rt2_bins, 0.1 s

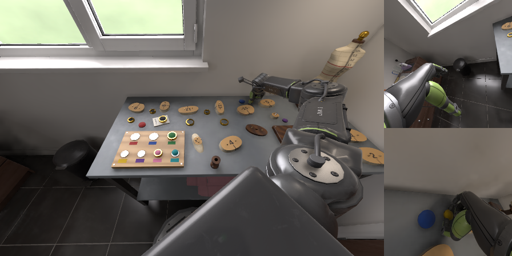R 417 -746 -2, 0 0 -100, 36 -93 0, 12, tips 18 27 106, 17 66 107, 7 43 66, -10 41 58, -22 41 53. L 424 417 362, 0 0 -100, -100 0 0, 96, tips 15 12 123, 21 -106 124, 4 -106 125, -13 -107 122, -28 -104 102. Base. Head -35 49. Camera 84 -45 522, 53 -37 -76, -57 -82 0

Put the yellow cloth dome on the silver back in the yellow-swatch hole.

0 129 132 138 128 128 132 255 128 128 128 128 128 128 128 128 128 128 129 127 128 129 127 128 128 128 128 128 128 0 128 128 128 128 128 128 128 128 128 128 128 128 128 128 128 128 128 128 128 128
